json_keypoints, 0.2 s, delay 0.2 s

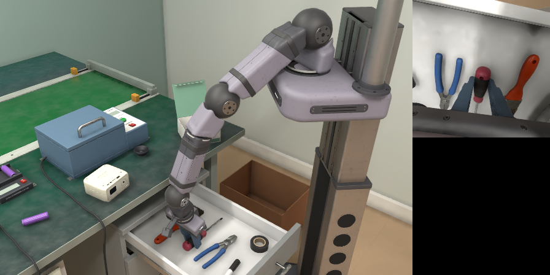R 387 55 511, -16 -27 -95, 72 -69 8, 33. Camera 405 1030 1512, -6 -85 -52, -100 7 0
{"arm": {"points": [405.7, 88.0, 624.7, 368.0, 73.2, 508.7, 406.2, 37.0, 512.9]}}

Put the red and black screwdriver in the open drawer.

{"arm": {"points": [405.7, 89.3, 625.5, 362.5, 78.7, 509.0, 411.6, 32.2, 514.8]}}
